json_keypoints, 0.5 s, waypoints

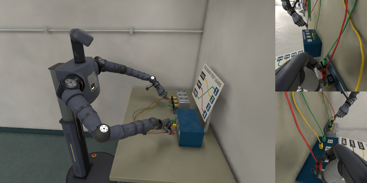R 679 -87 90, 72 5 -69, -7 100 0, 8, tips 16 31 124, 16 62 125, 7 45 63, -10 43 56, -22 42 51. L 645 381 90, 75 6 -66, -8 100 0, 7, tips 16 -31 124, 16 -60 126, 7 -45 62, -10 -43 55, -22 -42 50. Base. Camera 593 -986 856, -14 88 -46, 99 16 0
{"right": {"points": [592.5, -93.8, 173.0, 680.1, -101.2, 90.2, 678.2, -73.7, 90.3], "thumb": [15.9, 30.8, 123.7], "index": [15.6, 61.6, 125.0], "middle": [6.7, 45.2, 63.2], "ring": [-10.1, 43.1, 56.1], "little": [-22.1, 41.9, 51.3]}, "left": {"points": [554.9, 374.1, 168.7, 644.0, 394.2, 89.8, 646.0, 367.6, 89.8], "thumb": [15.6, -30.9, 123.9], "index": [16.1, -60.1, 125.7], "middle": [6.5, -45.1, 62.4], "ring": [-10.0, -43.3, 55.5], "little": [-22.0, -41.6, 50.5]}, "base": [0.0, 0.0, 0.000]}

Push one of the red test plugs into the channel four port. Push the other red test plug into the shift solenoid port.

{"right": {"points": [603.5, -92.7, 142.6, 690.1, -96.0, 59.0, 688.6, -76.0, 59.0], "thumb": [16.1, 37.0, 122.1], "index": [16.5, 55.3, 123.2], "middle": [6.6, 45.0, 63.1], "ring": [-10.2, 43.3, 55.8], "little": [-21.8, 41.8, 51.6]}, "left": {"points": [565.4, 373.5, 138.9, 654.6, 390.2, 59.8, 656.1, 370.2, 59.8], "thumb": [17.1, -48.7, 118.2], "index": [18.7, -43.0, 118.7], "middle": [6.5, -45.1, 62.3], "ring": [-10.2, -43.5, 55.3], "little": [-21.6, -41.6, 50.4]}}
